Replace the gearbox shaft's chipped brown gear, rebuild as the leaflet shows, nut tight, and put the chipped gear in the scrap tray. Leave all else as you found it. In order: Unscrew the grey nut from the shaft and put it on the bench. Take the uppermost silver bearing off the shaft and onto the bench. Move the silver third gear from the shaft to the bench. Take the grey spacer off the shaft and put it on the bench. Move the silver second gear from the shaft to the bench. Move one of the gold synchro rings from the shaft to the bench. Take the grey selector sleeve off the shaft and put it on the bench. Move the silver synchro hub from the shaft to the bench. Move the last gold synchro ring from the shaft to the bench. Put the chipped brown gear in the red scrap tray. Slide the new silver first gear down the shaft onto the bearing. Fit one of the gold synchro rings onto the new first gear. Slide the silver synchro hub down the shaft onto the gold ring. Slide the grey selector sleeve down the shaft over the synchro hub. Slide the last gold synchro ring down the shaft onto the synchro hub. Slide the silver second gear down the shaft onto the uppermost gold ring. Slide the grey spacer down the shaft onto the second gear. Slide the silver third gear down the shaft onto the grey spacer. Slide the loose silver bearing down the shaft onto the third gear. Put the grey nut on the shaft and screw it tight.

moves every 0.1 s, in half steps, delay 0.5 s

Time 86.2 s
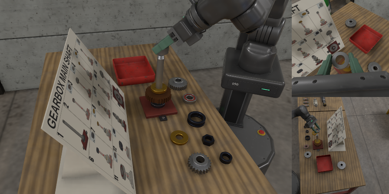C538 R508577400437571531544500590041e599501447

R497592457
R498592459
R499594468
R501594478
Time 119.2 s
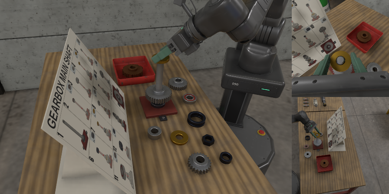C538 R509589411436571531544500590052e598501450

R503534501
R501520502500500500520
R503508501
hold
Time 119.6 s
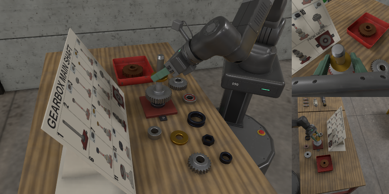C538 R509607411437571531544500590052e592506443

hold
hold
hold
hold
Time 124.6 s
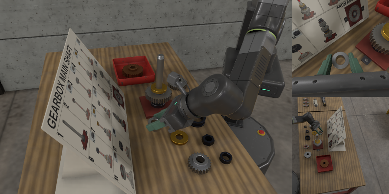C538 R506618378437571531544501590041e588524422

R508412559
R510438576
R509468591
R507490580
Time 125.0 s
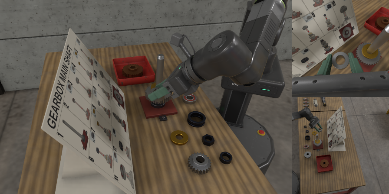C538 R507595386437571530544501590041e594511434

R507502557
R504504528
hold
hold
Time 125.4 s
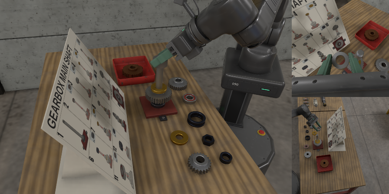C538 R508580401437571531544501590041e599500449

hold
R504510502
R504526502501500502500
R501542502
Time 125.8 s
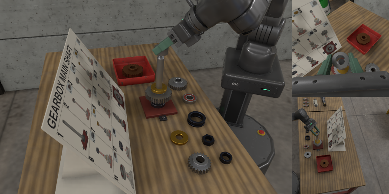C538 R509580411437571531544501590041e600498454

R501554502
R501572502
R503588501
R501586502
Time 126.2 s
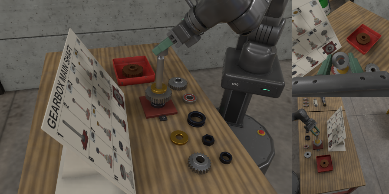C538 R509582411437571531544500590041e600499453

R501572502
R503548501
R503528501499500498535
R504510502
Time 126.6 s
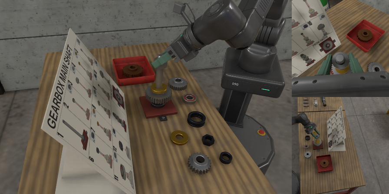C538 R509596411436570531544500590041e595503446

R502502503
R501500502
hold
hold
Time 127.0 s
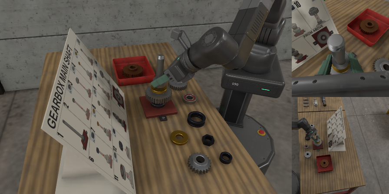C538 R509610411436570531544500590040e591507441

hold
hold
hold
hold
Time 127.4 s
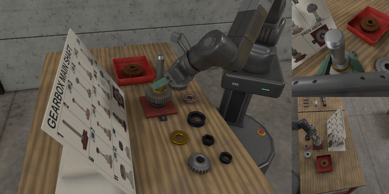C538 R509611411437571531544500590066e591508441

R527492490
R553486476
R575492465
R584504457
R586518453
R586530453
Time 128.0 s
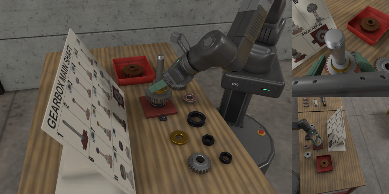C538 R511611410437571531544500590076e592507441

R582536454500500500500
R577536457
R556534470
R536530482
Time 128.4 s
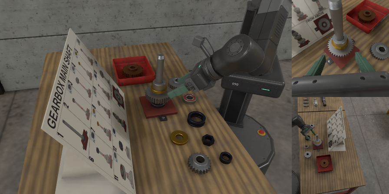C538 R528612400436571531544500590076e601507436

R516516492
hold
hold
R490518506
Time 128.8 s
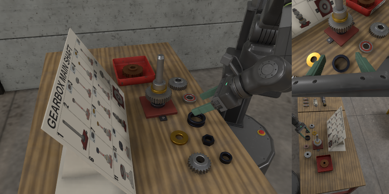C538 R544620391436570531544500590076e608511428

R479536511
R477540512
R481534512
R486526508
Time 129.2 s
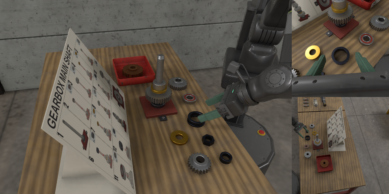C538 R546622390436571531544500590076e609512426

R492518505
R496506505
hold
hold
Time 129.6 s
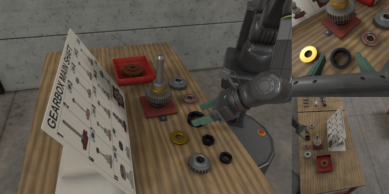C538 R542630392436571531544500590076e605516422

R501500502500500500460
R500500500500500500460
R500498500500500500460
R501498502500500500460
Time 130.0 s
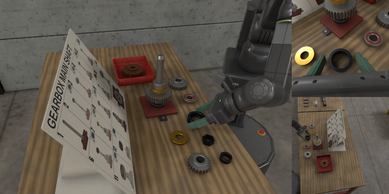C538 R540633393436571531544500590076e603518421

R501498502500500500490
R501498502500500500490
R501498502500500500490
hold
hold
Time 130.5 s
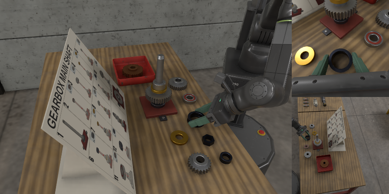C538 R540633392437571531544500590057e603518421

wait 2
R501470502
R499438503
R494410506
R485398510
R476394515
R471398518
R468398520
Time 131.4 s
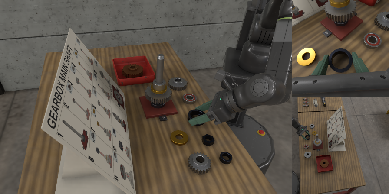C538 R540626393437571531544500590057e605514425

R466398521
R466398521
R464402522
R452414530
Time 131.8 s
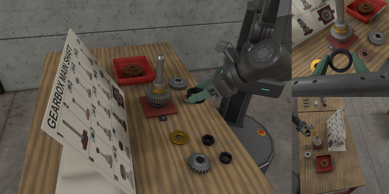C538 R535604395437571531544500590057e607504438

R437434539
R424474545
R424516545
R451560531
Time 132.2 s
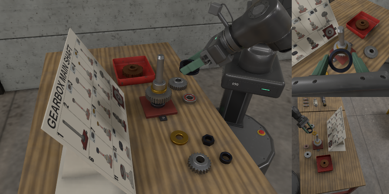C538 R528582400437571531544500590057e608498450

R481592514
R498604504
R503600501
R503580501
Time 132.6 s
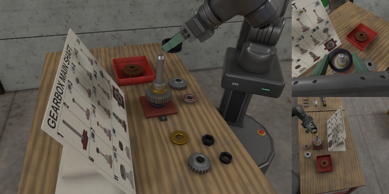C538 R512576409437571531544500590057e602497454

R504556502
R504526502
hold
hold
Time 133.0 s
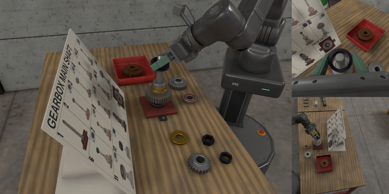C538 R509598410436571531544500590057e596503447

hold
hold
R503502501
R503506501
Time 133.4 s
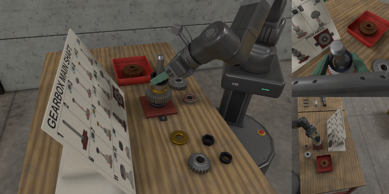C538 R509605411437571531544500590057e593505444

R501508502
R501506502
hold
R503498501
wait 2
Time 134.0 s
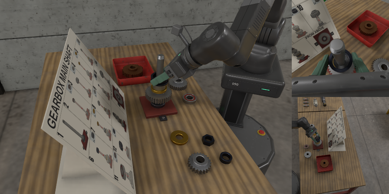C538 R509606410437571531544500590057e593506443

hold
R501508502
R501518502
R503520501
R503514501500500500519
hold
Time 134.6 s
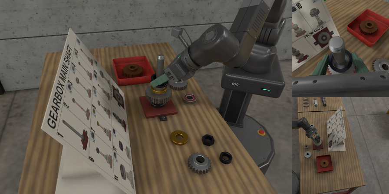C538 R509607411437571531544500590057e592506443

hold
hold
hold
hold
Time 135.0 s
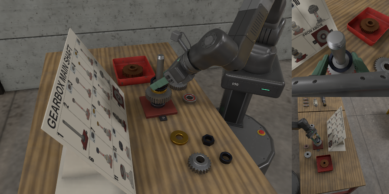C538 R509611410437571531544500590057e591508441

hold
hold
R524494492
R544488480
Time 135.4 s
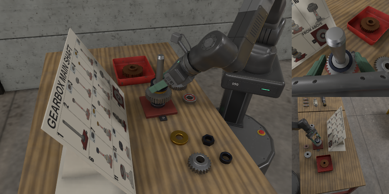C538 R509612410437571531544500590076e591508441

R557490460
R558498442500500500496
R549510427
R535520420
R526526418
R525526419
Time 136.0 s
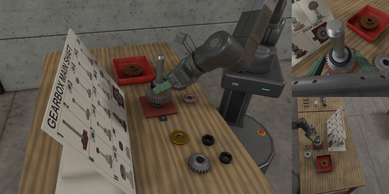C538 R515610407437571531544500590076e596507439

R526526420498500501500
R523528424
R516528446
R509524469
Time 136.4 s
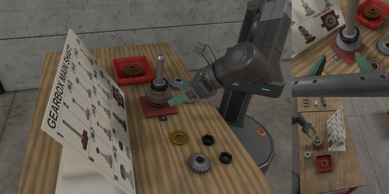C538 R525613390437571532544499590072e599513428

R504512488
hold
R501498502
hold
